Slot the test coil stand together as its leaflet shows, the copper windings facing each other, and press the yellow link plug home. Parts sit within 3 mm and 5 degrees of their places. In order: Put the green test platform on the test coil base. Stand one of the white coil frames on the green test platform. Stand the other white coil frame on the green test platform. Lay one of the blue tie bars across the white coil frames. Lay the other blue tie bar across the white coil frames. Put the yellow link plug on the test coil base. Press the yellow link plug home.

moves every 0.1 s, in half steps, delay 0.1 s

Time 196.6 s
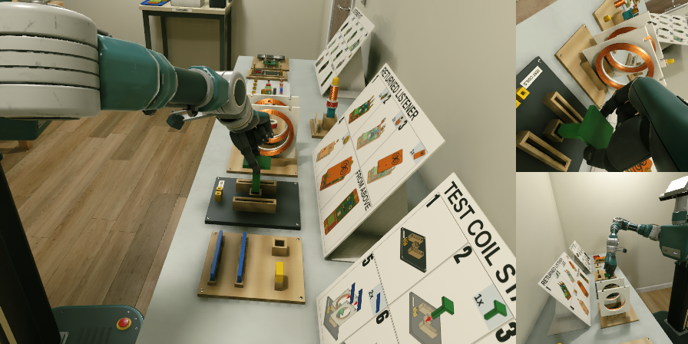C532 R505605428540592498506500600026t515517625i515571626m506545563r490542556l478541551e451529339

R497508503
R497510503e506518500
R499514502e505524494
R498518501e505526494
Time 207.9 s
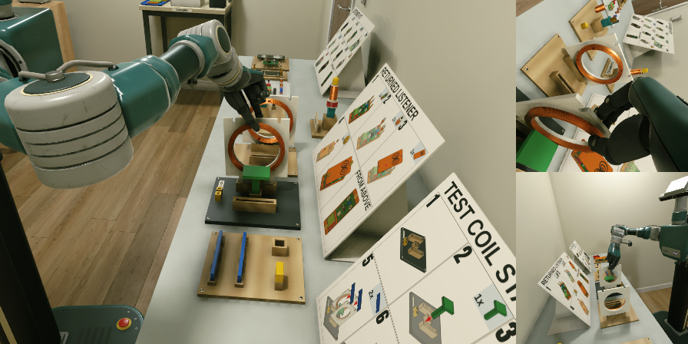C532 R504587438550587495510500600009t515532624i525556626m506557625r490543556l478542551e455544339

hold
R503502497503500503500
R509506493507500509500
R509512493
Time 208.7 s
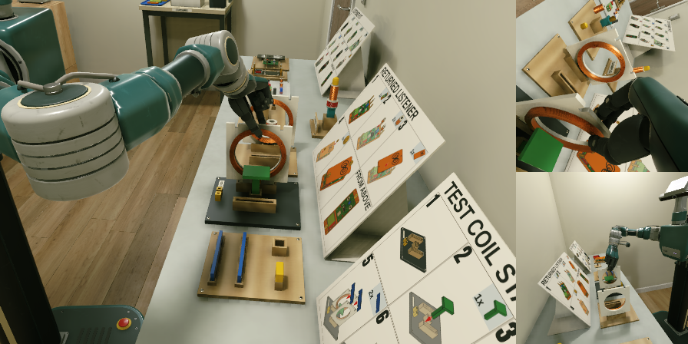C532 R505590436546589498510497599009t515532624i525556626m506557625r490543556l478542551e454547337

hold
R496500501
hold
R499502502t503514496i498491497m500494497
R499500502t501505499i499497499m500498499
Rt500499500i500501500m500501500
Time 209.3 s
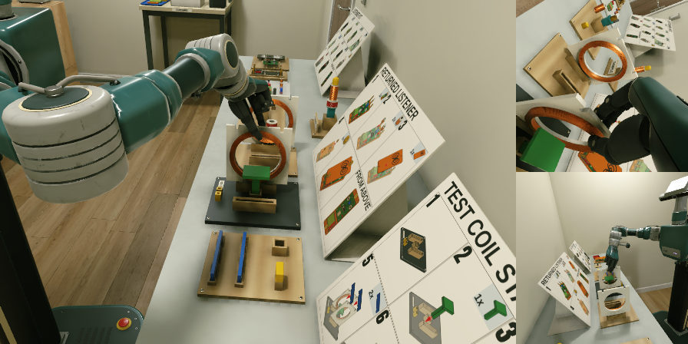C532 R505591436546589499510497599009t515532625i525556626m507557625r490543556l478542551e454547337

Rt500499500i500501500m500501500
Rt500498500i500502500m500502500
Rt500498500i500502500m500502500
Rt500495500i499507500m500506500r500499501l500499501
R497496503t500491500i499514500m500511500r500497503
R497492503t500490500i499514499m500513500r500498506l500499504
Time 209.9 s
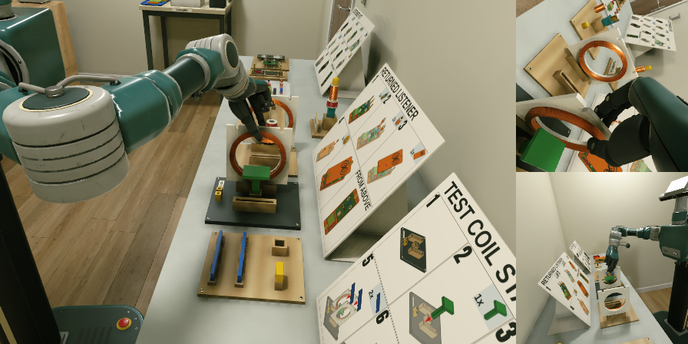C532 R505591436546589498510497599015t515529625i525559626m507560625r490542556l478542551e454547337

R497474503t500495500
R497458505501498502500r500500503l501499506
R502450520499498504500r500500502
R506454542498498507500r500500502l501499504e526472540
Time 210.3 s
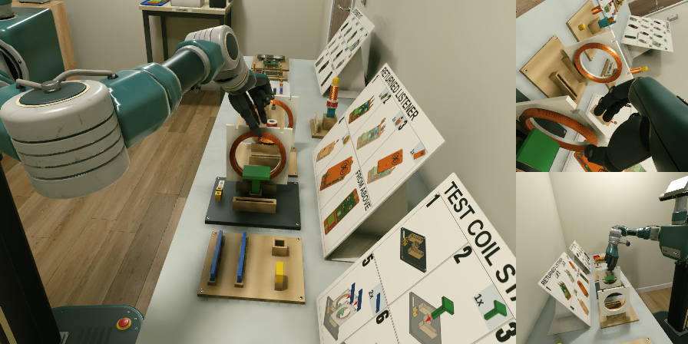C532 R505586437546589499509496600039t514520625i523573626m507573626r490540562l478540556e454546337

R511464574498500509500r500500502l500500502e542470567
R516476597499500511500r500500502l500500501e550474588
R517486610498498515500r500500502
R519492609500498521500
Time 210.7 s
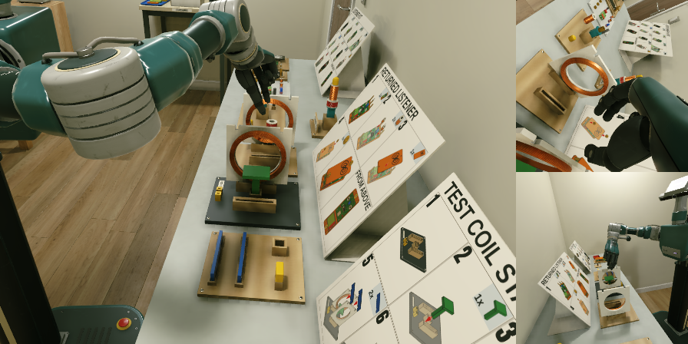C532 R508579450540592498509498600039t514520625i523574626m507574626r490540565l479539559e462540350

R518498607501498527500
R520502607501498531500
R519510601500498535500
R517520589502498535500
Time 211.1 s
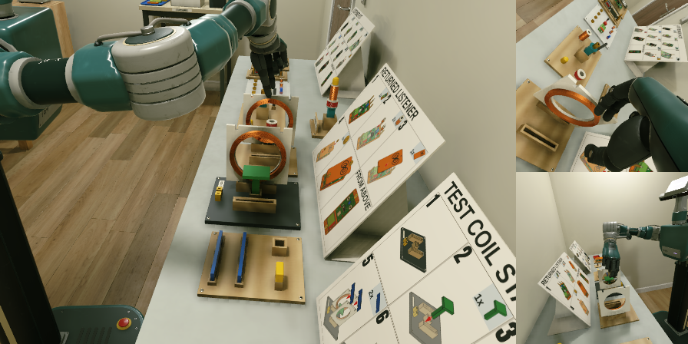C532 R512579471522597498508500600039t515520625i523574626m507574626r490540566l479539559e471540374

R510530557502498529500
R505532526501500518500
R500520506500500508500
hold
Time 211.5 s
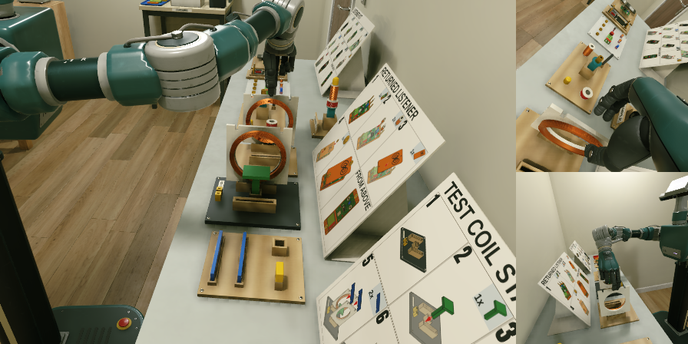C532 R514584484501600499506501600039t515520625i523574626m507574626r490540566l479539559e474546391

hold
R498500501
R498502501t500505500i500497500m500497500
R500512500t500507500i500495500m500495500
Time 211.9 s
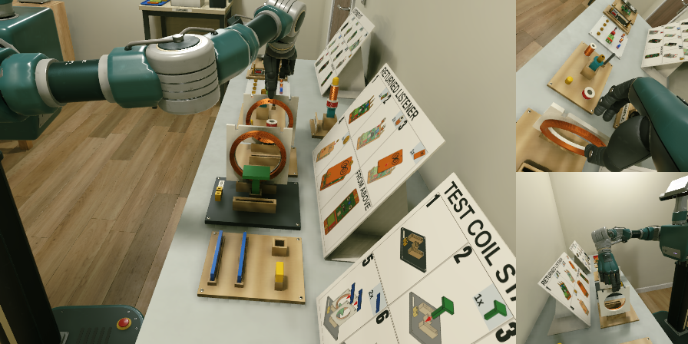C532 R514585484500600499506501600039t515520625i523574626m507574626r490540566l479539559e474546391

R500522500502502499500i500495500m500495500
R500526500t500506500i500495500m500494500
R498524501t500506500i500495500m500494500
R496516501499500498500t500505500i500495500m500494500
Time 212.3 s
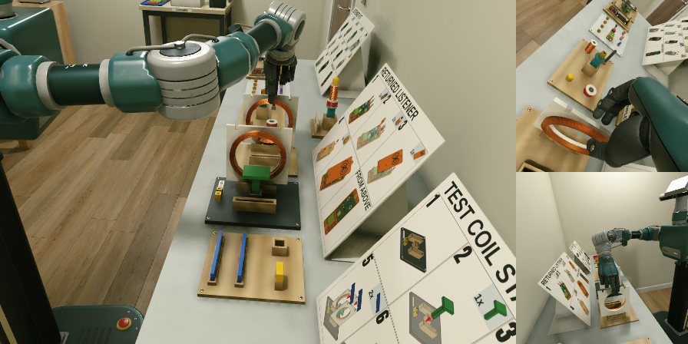C532 R515590484501600500507500600024t515528625i524567626m507567626r490540566l479539559e474549390

R496510501t500506500i500494500m500494500
Rt500506500i500494500m500494500
R498502501t500506500i500494500m500494500
Rt500501499i500494499m500499499
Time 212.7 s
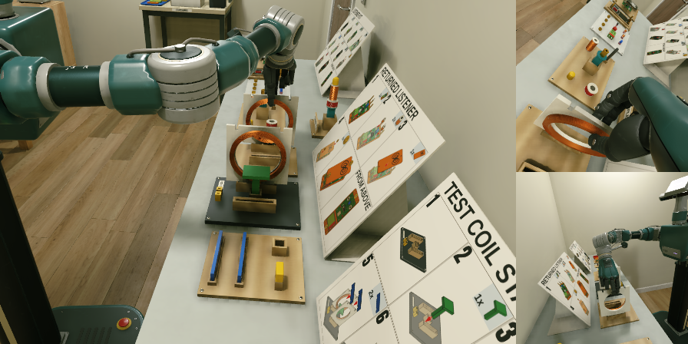C532 R514591484501600500507500600012t515534625i524561626m507560626r490540566l479539559e474550390

Rt501507498i500497499m500497498
Rt502515495i499496498m499494497r500501498l500500498
Rt502521492i498493497m499492496r500500497
Rt502521493i498492497m499491497r500500497l501500497
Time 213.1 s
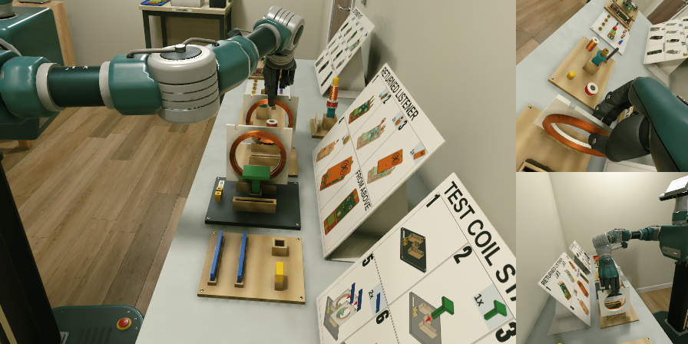C532 R515592484501600500507500600010t515535625i524559626m506559625r490540565l479539558e474550390

Rt502519493i498491497m499491496r500500497
R498496501r500500497l501501498
R498478501m500490496r500500497l500500498
R498456501499498498500
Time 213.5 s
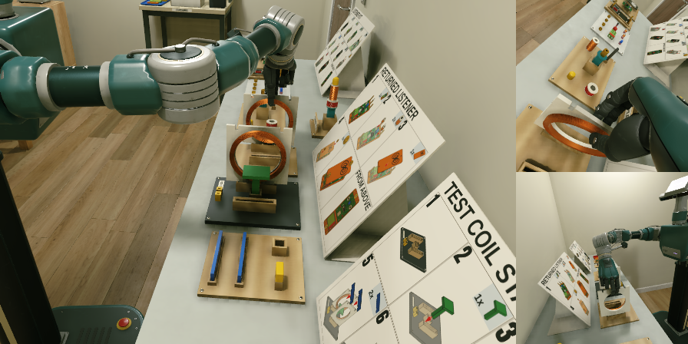C532 R515591484501600500507500600009t515536625i523560625m506559625r490540561l479540555e474550390

R493442498500484492500r500500497l500500498
R491442492497468484500
R491446482496454478500r500501498l500501498
R490444474493448475500
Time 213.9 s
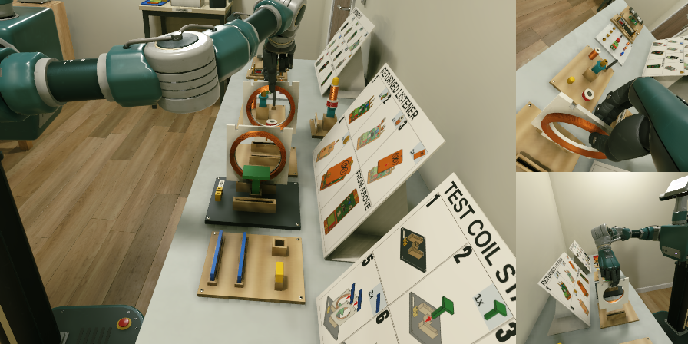C532 R514581482509600499492501600009t515536624i523560626m507559626r491540558l479540553e474545390

R488444464488446474500
R486442458487446477500t501518493r499501499l500501499
R485442454485448477500
R486442450483448478500
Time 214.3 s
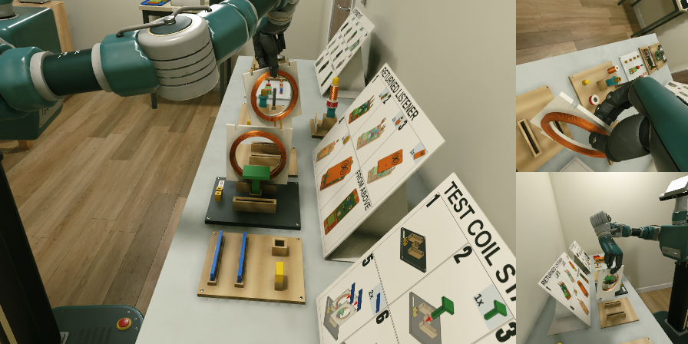C532 R513569475526597498457513589009t515536624i523560626m507559626r490541557l478541552e473540389

R485444448480446481500m499490495r500501499l500501499
R485444446479446483500
R486448444477448484500
R485450442475448484500
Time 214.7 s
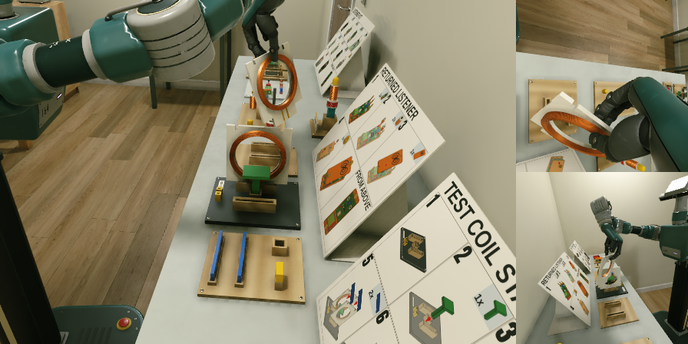C532 R511558464540592498430532564009t515536624i523560626m507559626r490542556l478542551e471532388

R485454440471448487500e483454499
R485458440470448490500e476438495
R487462439471448492500e469428492
R487466439470448496500e462428492
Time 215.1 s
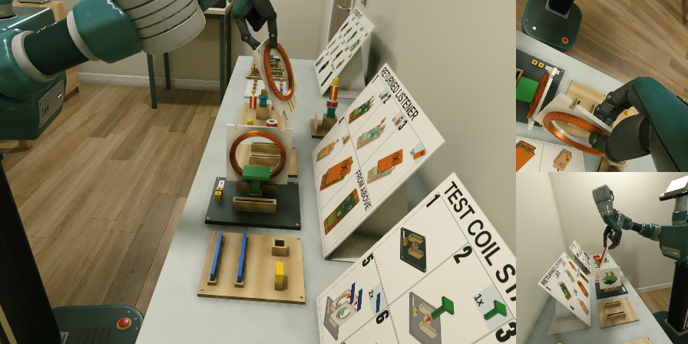C532 R508549451548588497416547527009t515536624i523560626m507559625r490542556l478542551e468523386

R487472439468448499500e463434496
R487478441469448501500e462440497
R487484441470450504500e462444497
R488488443471450506500e462448497
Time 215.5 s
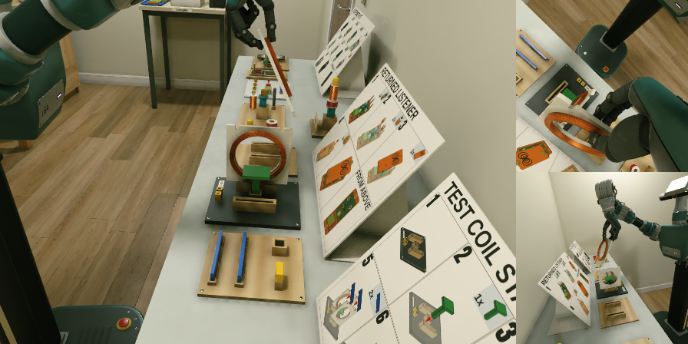C532 R506544438550587497414549485009t515535624i523560626m507559625r490542556l478542551e460509384

R488494445472448510500e467458495
R489502447472448512500e471468494
R492512450475448514500e473474493
R491520453475448515500e475476493
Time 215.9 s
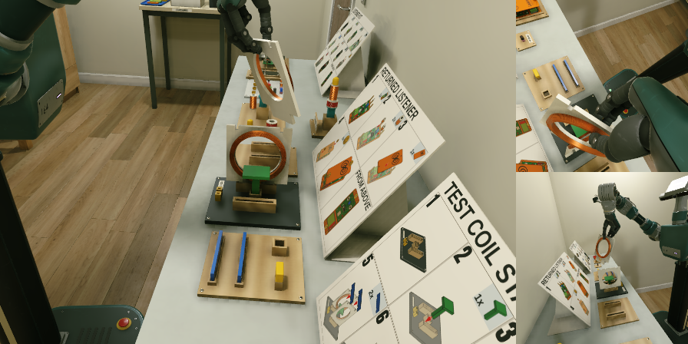C532 R504543428545589497422538451009t515535624i523559626m506559625r490542556l478542551e453499382

R490528459478448519500e479480493
R491538463481448520500e488490489
R493550469483446520500
R495562474483446521500
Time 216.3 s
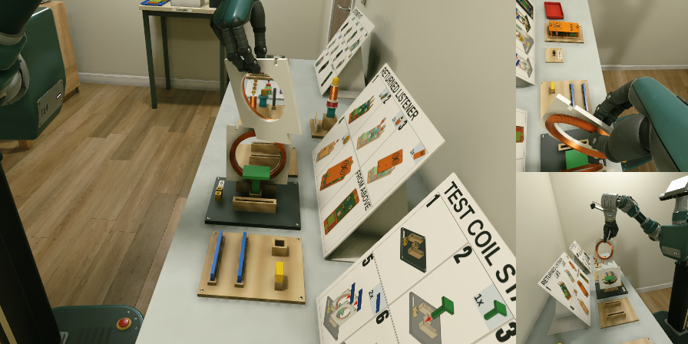C532 R502551417532595498446517417009t515535624i523559626m506559625r490542556l478542551e448495380

R496580485485446521500
R497594497490448522500t500518494i499491497m499492497r500501500
R498598509493456519500e532536501
R499592517494466514500
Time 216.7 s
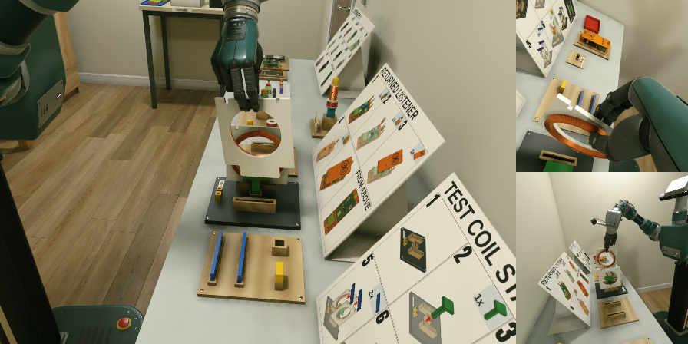C532 R501568414517598499480503402009t515535624i523559625m506559625r490543556l478542551e453501376

R496570524496478509500
R496548524499490504500
R496522516
hold
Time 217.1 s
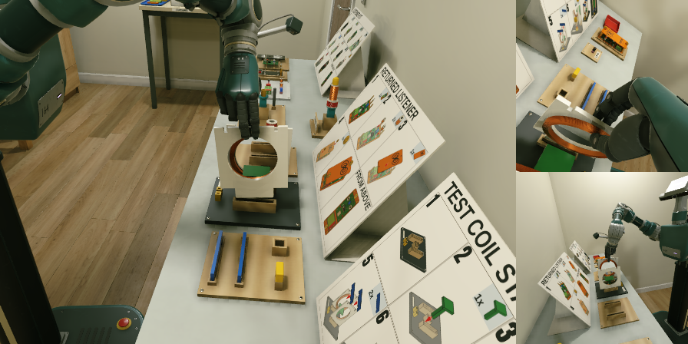C532 R501582419512599499493500400009t514535625i523559625m506559626r490543556l478542551e458507379

hold
hold
hold
Rm500490496
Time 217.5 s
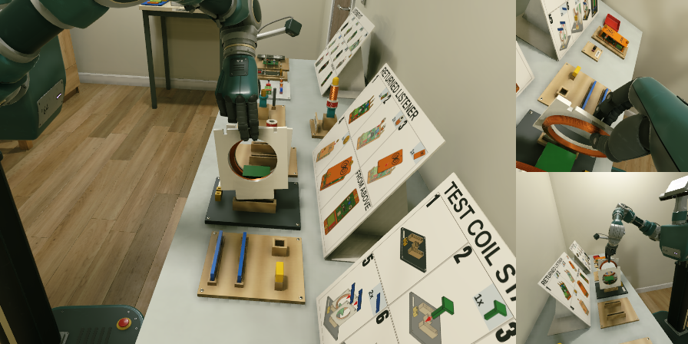C532 R501583419512599499493500400009t514535625i523559625m506559626r490543556l478542551e458507379

R499498504
R500498506
R500500506
R500500506
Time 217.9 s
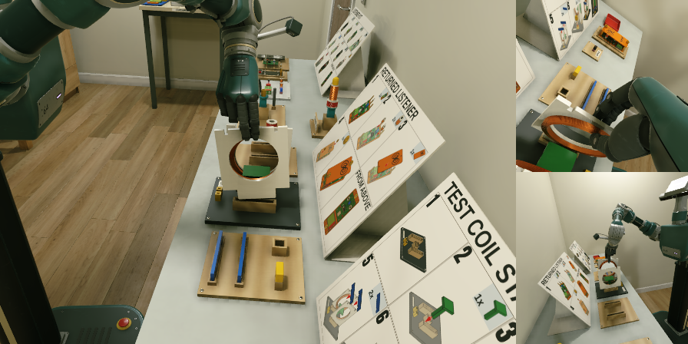C532 R502583419512599499493500400009t514535625i523559625m507559626r490543556l478542551e459507380

R499502504
R499502502500502500500
R496504501
R494506502
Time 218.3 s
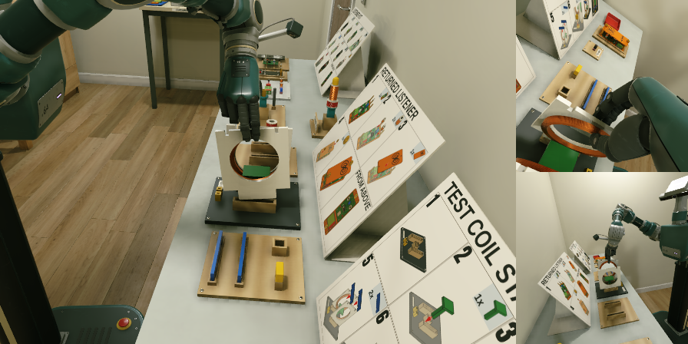C532 R502583420512599499492500400009t514535625i523559625m507559626r490543556l478542551e459508380

R492508502
R492506502
R499504502501500502500
R509504502500500508500
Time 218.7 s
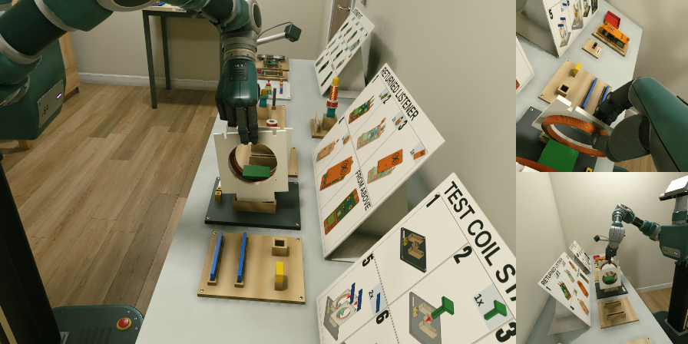C532 R501585420512599499492500400009t514535625i523559625m507559626r490543556l478542551e460509380

R513504501501500510500
R509502502
hold
hold
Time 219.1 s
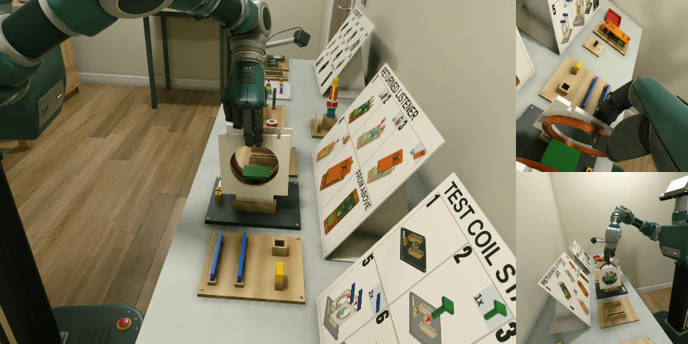C532 R503586420506600500492500400009t514535625i523559625m507559626r490543556l478542551e461511381

Rt502518494m499490495
hold
hold
R502502501499500504500
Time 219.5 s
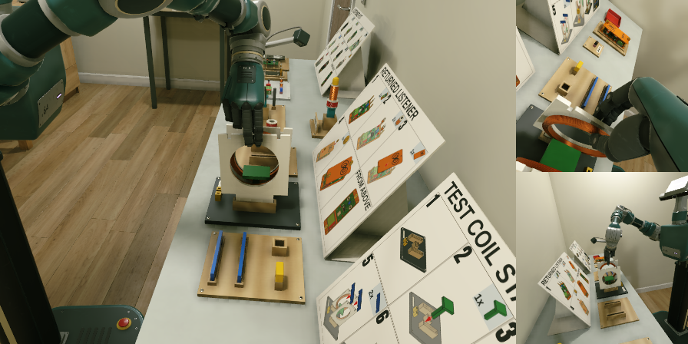C532 R503586420507600500492500400009t514535625i523559625m506559626r490543556l478542551e461511381

R509506502500500508500
R509512504500500506500
R505514503499500502500
R499516502
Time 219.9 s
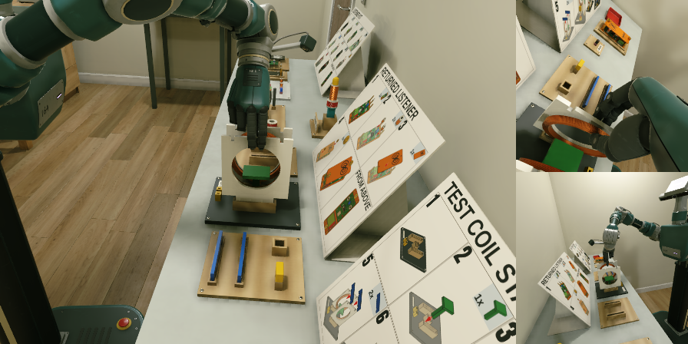C532 R505588420502600500492500400009t514535625i523559625m506559626r490543556l478542551e462513382

R498514501
R496506501500500500500
hold
hold
R499500502
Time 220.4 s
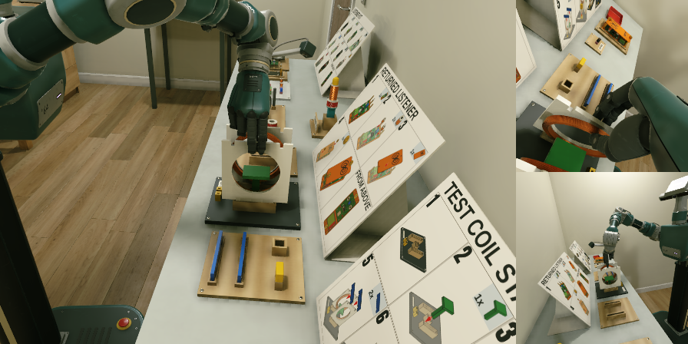C532 R505590420502600499492500400009t514535625i523559625m506559625r490543556l478542551e463514382

R499502502t502514496i499494498m500493497
Rt501505499i500498499m500498499
R498498501t500499500i500501500m500501500
Rt500499500i500501500m500501500
Rt500498500i500502500m500502500
R497500503t500498500i500502500m500502500
Rt500494500i500505500m500505500r500499501l500499501
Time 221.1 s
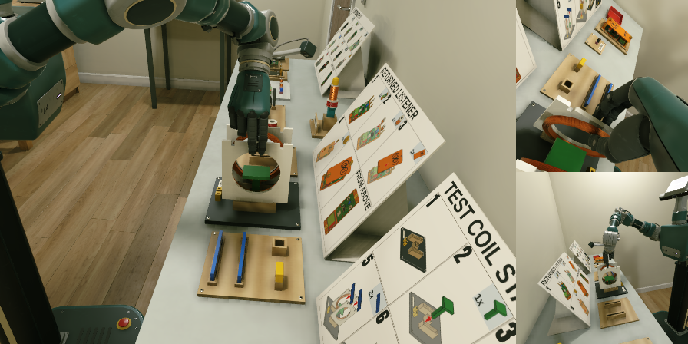C532 R505590419502600499492500400013t514533625i524560626m506561626r490543556l478542551e463514382

R497498503t500492500i500508500m500508500r500500503
R499492502r500499504l500499504
R498472501500498500500t501497499r500499503l501497505
R498450499500494500500r500497504l501498506e484474496
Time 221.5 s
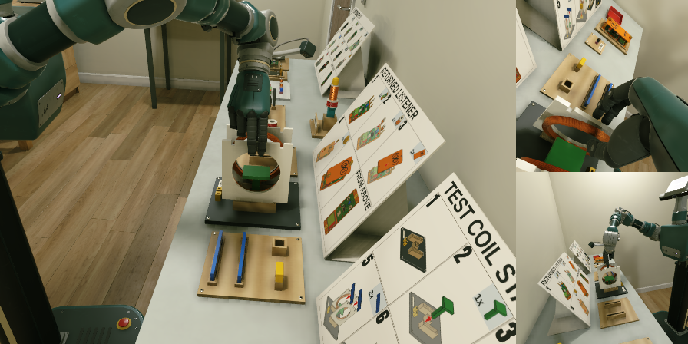C532 R505590420502600499492500400028t514525625i524568625m506568626r490542559l478541552e463514383

R494442487500474500500r500498504
R492452471500450500500r500498503
R492484450500434500500r500500502l500500502
R492518436498430501500r500500502
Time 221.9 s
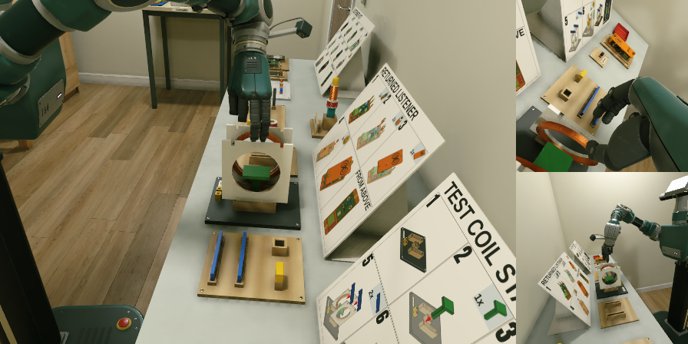C532 R504580417502600500510500400030t515525624i524569625m506569626r490540564l478539558e458508377

R490546428498428501500
R489560426501428502500r500501501
R487572425501428502500e464566369
R487580425500428500500e459604358
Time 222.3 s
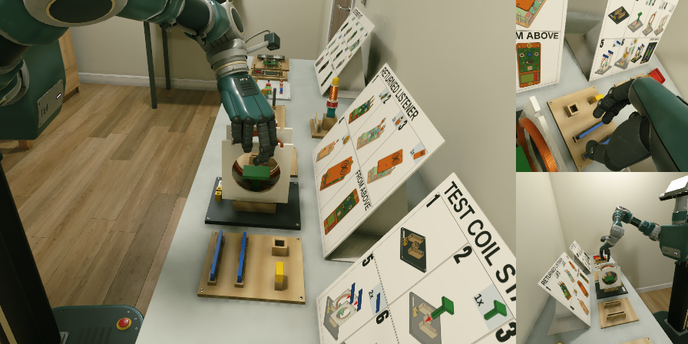C532 R503586404501600500552499415030t515525624i524569625m506569626r490540565l478539560e452510355

R487586425500428500500e445628358
R488586429502428499500e423628370
R489584439501430498500e411614392
R491578448499436498500e415594420
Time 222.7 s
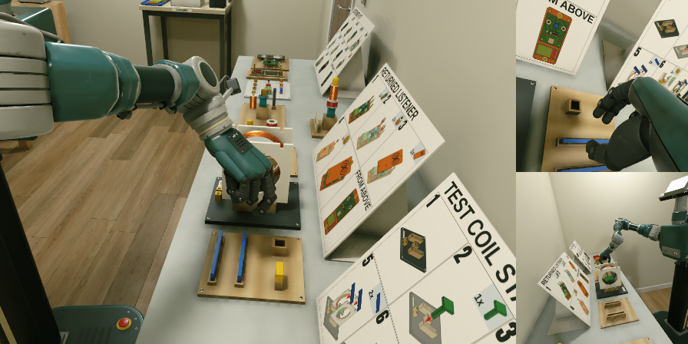C532 R500603389500600500587500451030t515525624i524569625m506570626r490540566l478539560e440533327

R495564468499452498500
R498546486500470500500
R499524498500486500500
R500508500
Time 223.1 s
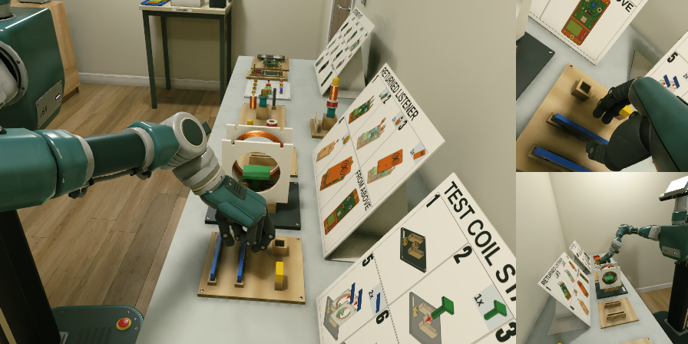C532 R499618379500600500599500490030t515525624i524569625m506570626r490540566l478539560e428546316

hold
hold
R496508501502500499500t500502501i500497500m500496500
R494516502t500504501i500495500m500494500
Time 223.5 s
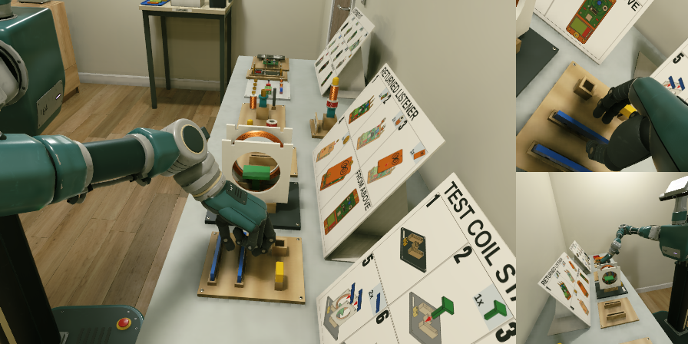C532 R499620379500600500600500493030t515525624i524569625m506570626r490540566l478539560e428547316

R496520501t500505500i500495500m500494500
R498518501t500506500i500495500m500494500
R498514501t500506500i500495500m500494500e499512498
R497508503t500505500i500495500m500494500e497516497
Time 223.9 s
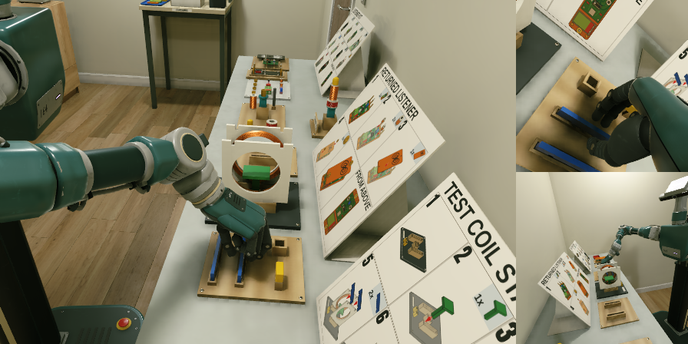C532 R499624379500600501600500494019t515530625i524564626m506563626r490540566l478539560e428548316

Rt500506500i500494500m500494500
Rt500506500i500494500m500494500
Rt500506500i500494500m500499499
Rt500506500i500494500
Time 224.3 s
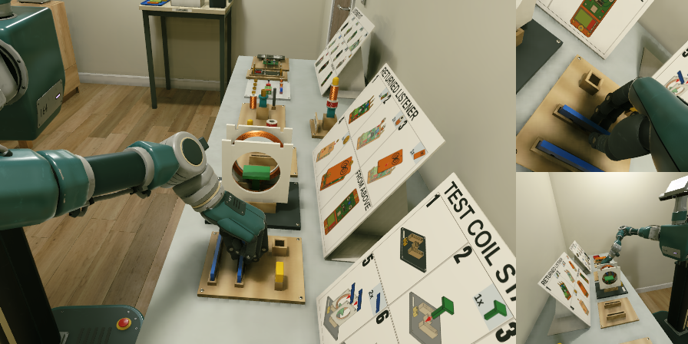C532 R499625379500600500600500494005t515537625i524557626m506557627r490540566l478539560e428550316

Rt500505498i499497499m500494498
R498500501t501511495i498494497m499491497r500500498l501501498
Rt502517492i497491495m499489495r500500497
Rt502519493i498491496m499491496l501500497
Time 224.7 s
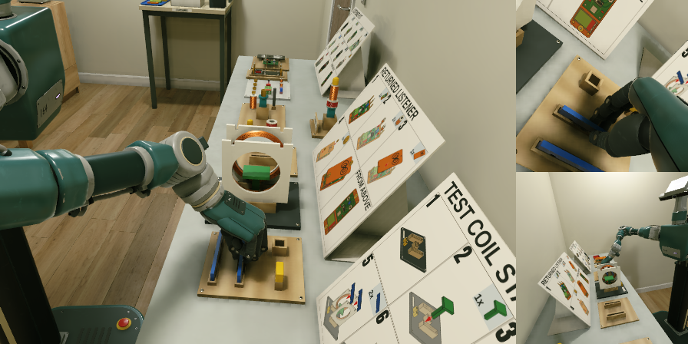C532 R498625379500600500600500494003t515538625i524555626m507556626r490540566l478539560e428550316

Rt502518493r500500497l501500497
Ri499492497r500500497
R497496503r500500497l500500498
R497476503r500500497l500500498
